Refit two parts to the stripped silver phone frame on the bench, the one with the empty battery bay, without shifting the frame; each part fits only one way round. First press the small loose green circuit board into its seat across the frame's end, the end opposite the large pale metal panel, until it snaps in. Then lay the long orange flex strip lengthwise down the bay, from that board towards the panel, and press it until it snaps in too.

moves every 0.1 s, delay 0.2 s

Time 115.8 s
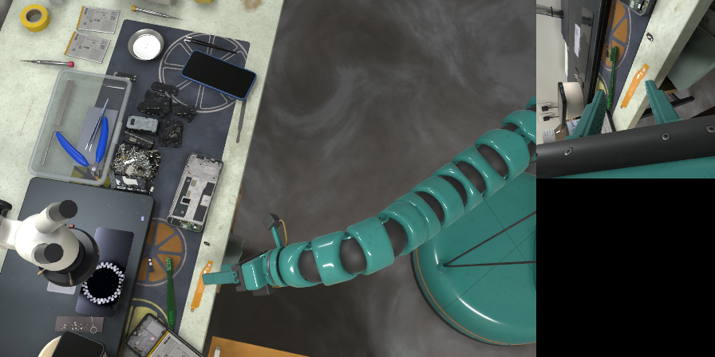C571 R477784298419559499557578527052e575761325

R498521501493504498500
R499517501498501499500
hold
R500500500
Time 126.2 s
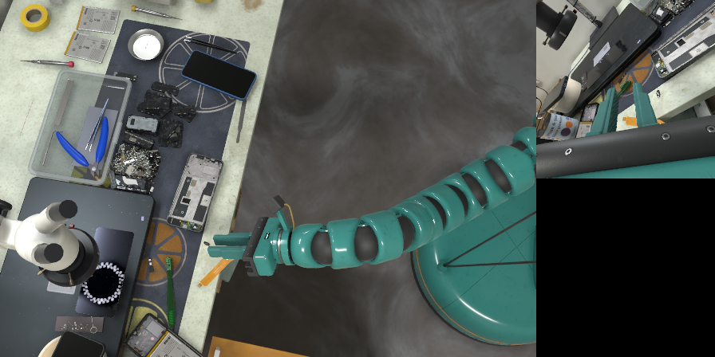C571 R476773309407536505529566569021e581775327

R504499501450513498500e494506514
R504500502450514497500
R505497502450514496500
R505498502450514494500
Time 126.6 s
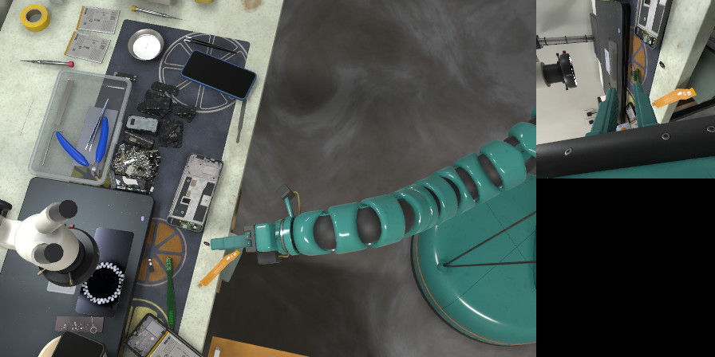C571 R478772310408539495539592501021e579778333

R504500502450514492500
R505500501451515491500
R505500501451515490500
R505500501452515488500
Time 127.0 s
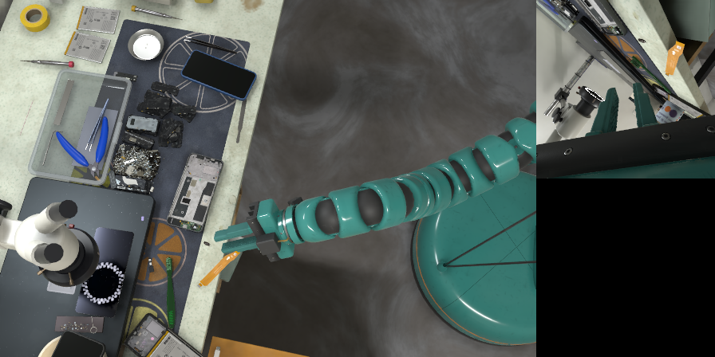C571 R480772311410541485540563433021e577779339

R505500501452516487500
R506499501452516486500
R506500501453516485500
R505499502454517483500
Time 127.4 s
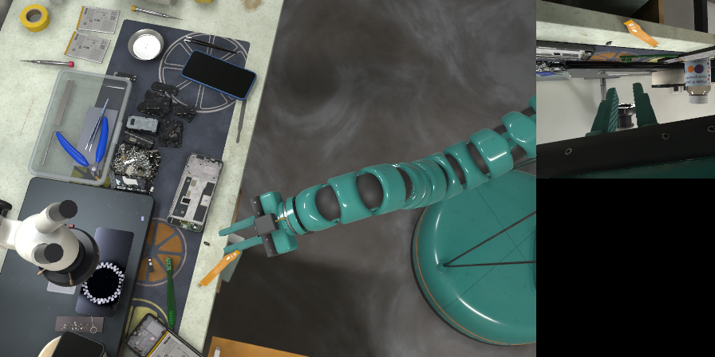C571 R482772311414544476525496403021e576780344

R505499501454517482500
R505499501455517481500
R505501500455517480500
R505500501456518478500
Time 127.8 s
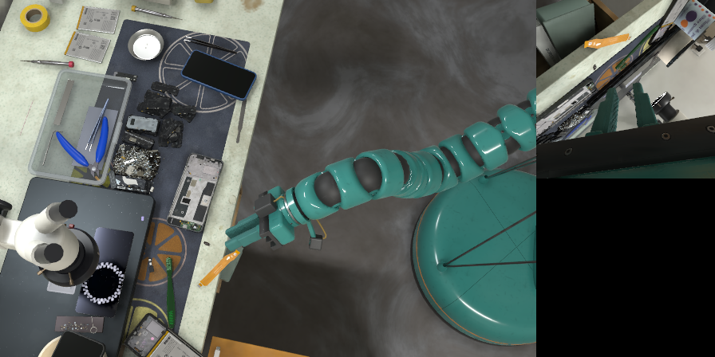C571 R484772311418547466493434425021e574780349

R505500501457519477500
R505499501458519476500
R504500501458519475500
R504500500459519474500
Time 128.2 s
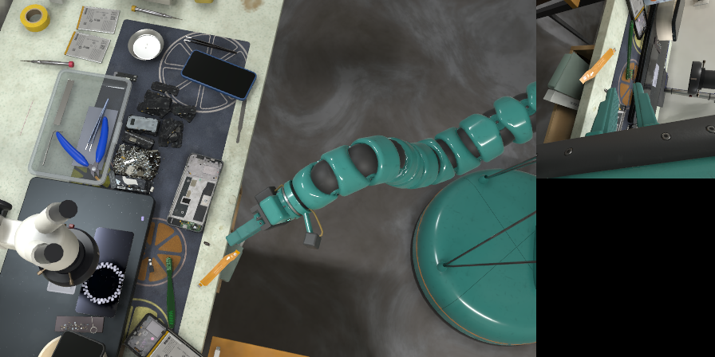C571 R486773312424549458453413483021e572779354

R504501500460520473500
R505502500461520472500
R505505501462520470500
R505511501466517471500
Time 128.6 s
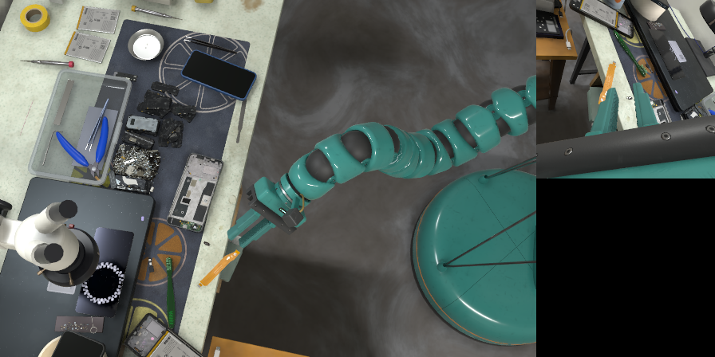C571 R487773312430551450429446545021e570778359

R506519500473513474500
R505525499482506481500
R503525498492498490500
R501518499498495497500
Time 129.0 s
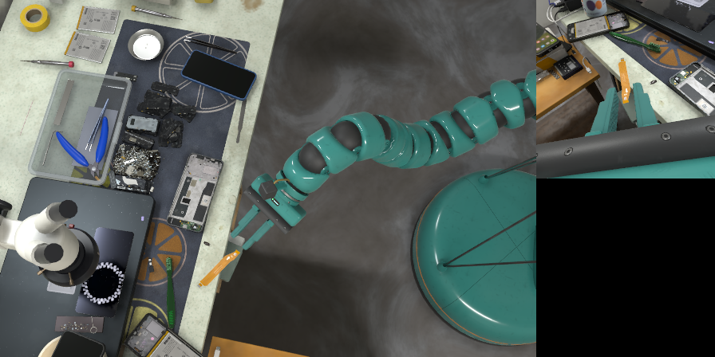C571 R489781312439554442429496571021e569780365

R500507500
R501501500500499500500
hold
R500499500
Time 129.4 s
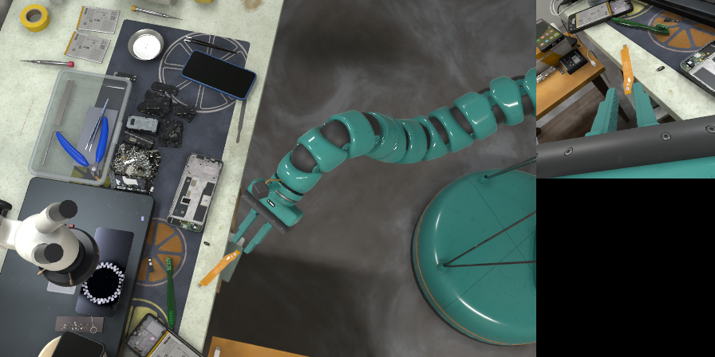C571 R489786312443554438426500567021e568782368

hold
hold
R498504497
R496508494
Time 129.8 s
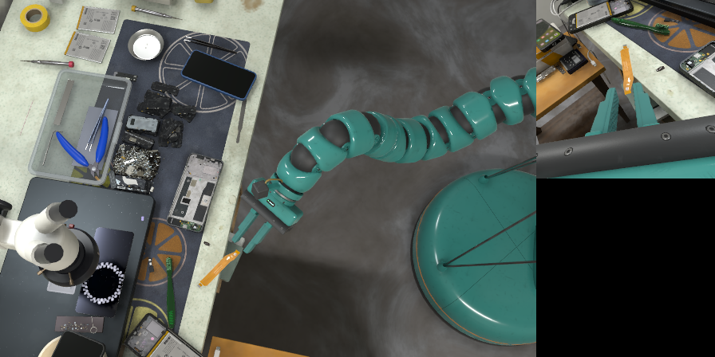C571 R489786312444554438426500567021e568782368

R495509493
R496506494
R497503496
R498501497
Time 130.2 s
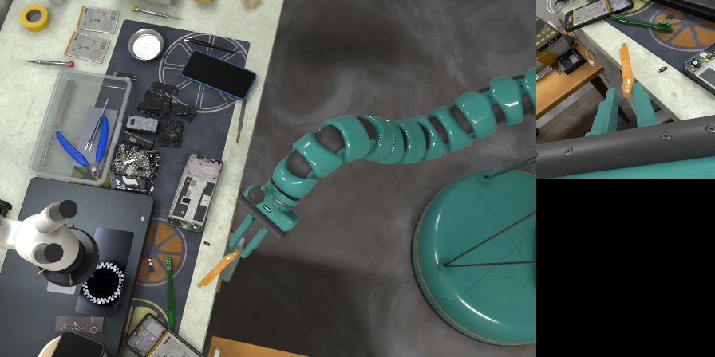C571 R487789310444555438426500567021e567783367

hold
hold
hold
R500500499500500500497
R499500499500500500496
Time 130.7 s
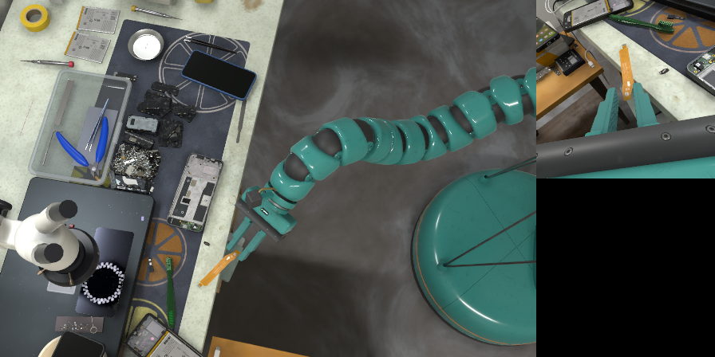C571 R486789309444554438426500567021e567782367

R500500499
hold
R501500499500500500497
hold
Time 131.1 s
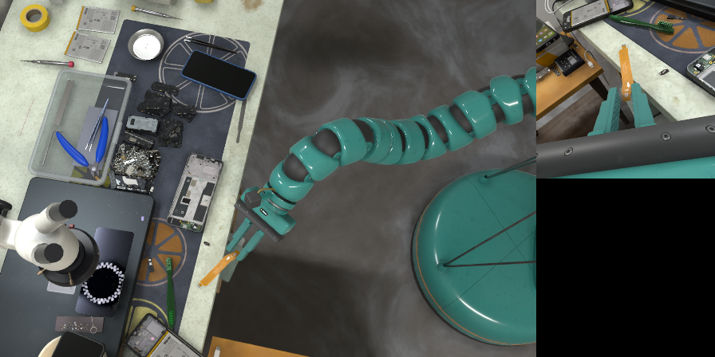C571 R486790309444554438426500567017e567782367

R501499500500500500497
R501499500
R500500500500500500497
hold
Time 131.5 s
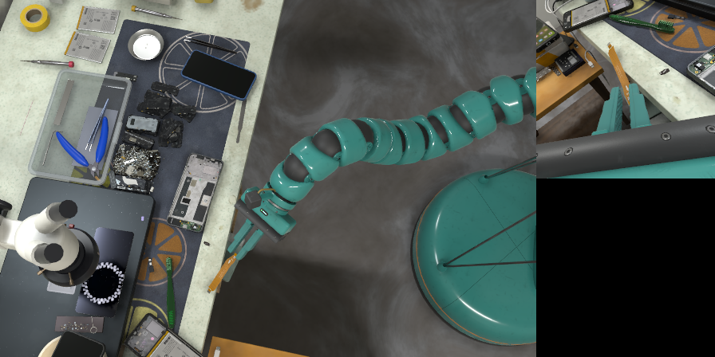C571 R486790309444554438426500567011e567782367

R501499500
hold
hold
hold
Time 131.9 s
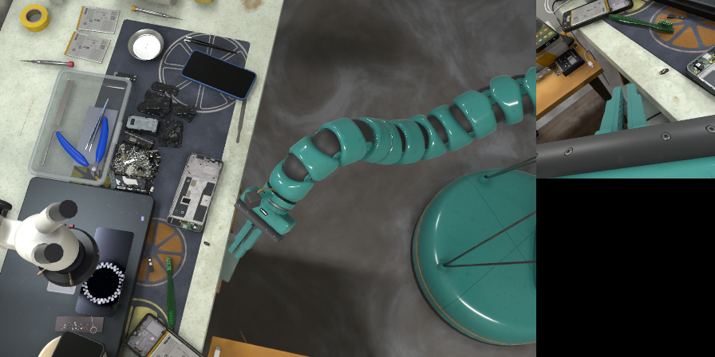C571 R486790309444554438426500567006e567782367

R500499499500500500504
R500499499500500500504
R506497502503500498540
R516493506508501493540
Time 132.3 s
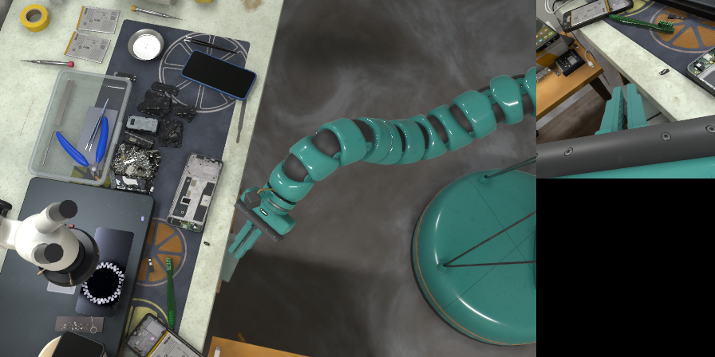C571 R486790309444554438426500567006e567782367

R523488509512503489540
R526487510514504486540
R526486511514503486540
R526485511514503486540
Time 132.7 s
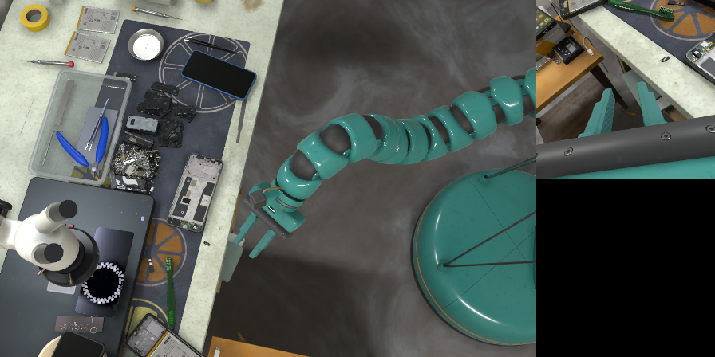C571 R494787312450570449428500570046e567773363

R522489508512503488540
R512492504507502493540
R504497502503500497540
R501499500501499499540
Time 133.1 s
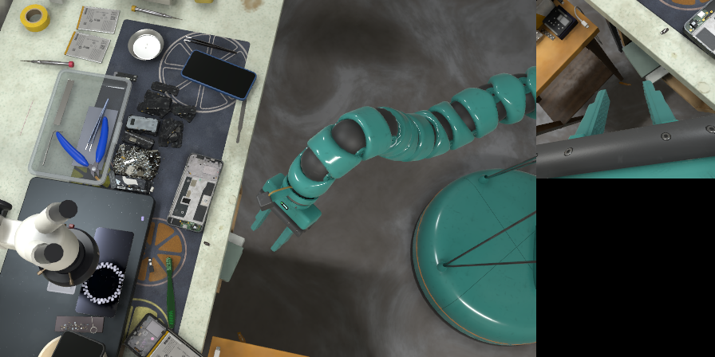C571 R502782316460583462431500573055e567761361

hold
hold
hold
hold
